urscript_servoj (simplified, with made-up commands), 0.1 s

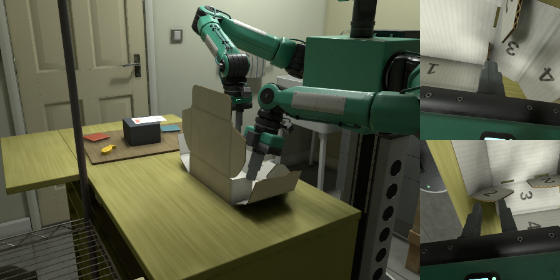R joints 116 30 -116 116 105 -70 168, 491 -97 116, 1 0 -100, 100 0 1, 27. L joints 88 39 -92 113 -112 83 -104, 585 134 70, 33 0 -95, 0 100 0, 0. Torso joints 657. Base. Camera 1119 845 463, -47 -82 -32, -87 50 0
right: servoj([2.0292, 0.5239, -2.0290, 2.0196, 1.8411, -1.2146, 2.9283])
right: rq_move(193)
left: servoj([1.5315, 0.6743, -1.6058, 1.9699, -1.9486, 1.4437, -1.8141])
left: rq_move(255)
set_torso([0.657])
set_base([0.000, 0.000, 0.0000])

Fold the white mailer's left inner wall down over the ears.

right: servoj([2.0148, 0.5207, -2.0357, 2.0084, 1.8290, -1.2075, 2.9226])
left: servoj([1.5236, 0.6713, -1.6118, 1.9585, -1.9432, 1.4407, -1.8216])
set_base([0.000, 0.000, 0.0003])
